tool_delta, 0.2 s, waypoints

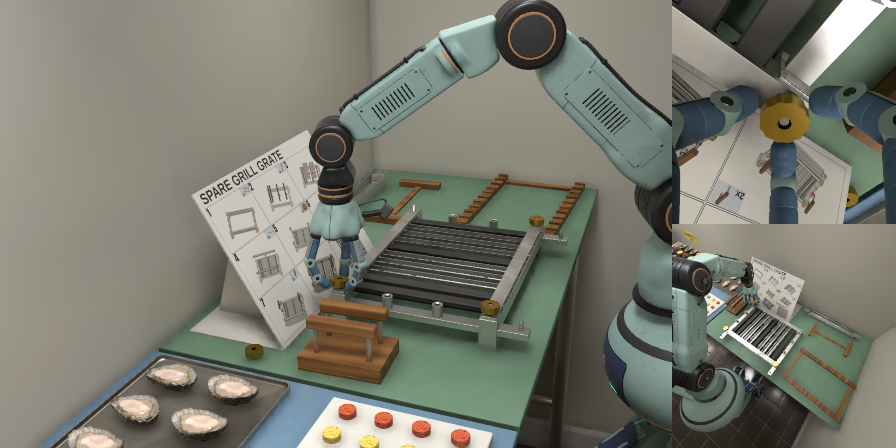R -19 583 1181, 0 100 0, -28 0 -96, 36, tips 0 -26 146, 22 13 146, -22 12 147. Base. Camera 664, -2 38 93, 100 4 0

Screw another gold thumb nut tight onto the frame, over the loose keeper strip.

R500500500500500445501t500501500i500500500m501499500 B500500500
